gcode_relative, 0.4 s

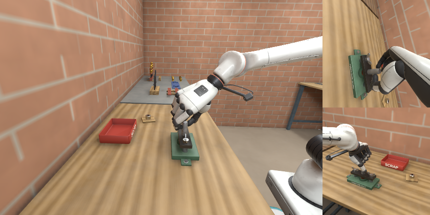R 591 -9 939, 32 -28 -90, 67 74 1, 12, tips 24 43 154, 24 91 157, 9 62 105, -14 57 94, -30 56 85. Base. Camera 592 552 1223, 15 -93 -35, -99 -16 2

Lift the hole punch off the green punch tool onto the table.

G91 G1 X0.0 Y0.0 Z0.0 A0.0 B0.0 C0.0 S5.3
M100 (thumb) 0.1 3.1 0.0
M100 (index) 0.1 -4.9 0.2
